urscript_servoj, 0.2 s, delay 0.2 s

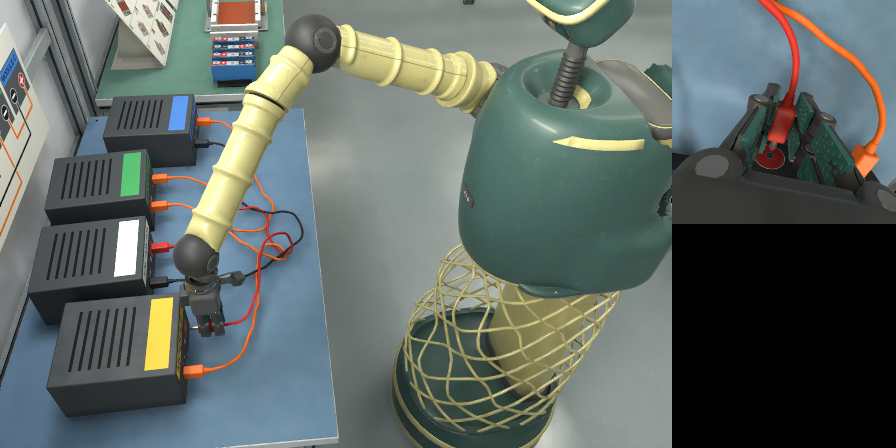R joints 118 -5 39 76 -40 -55 53, 818 144 906, 0 0 -100, 5 100 0, 20. Torso joints 629. Camera 712 899 1978, -15 -68 -72, -98 19 2
servoj([2.0572, -0.0856, 0.6795, 1.3269, -0.6997, -0.9543, 0.9310])
rq_move(209)
set_torso([0.629])

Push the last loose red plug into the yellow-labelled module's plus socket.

servoj([2.0357, -0.0910, 0.6766, 1.2708, -0.6927, -0.9780, 0.9025])
rq_move(255)
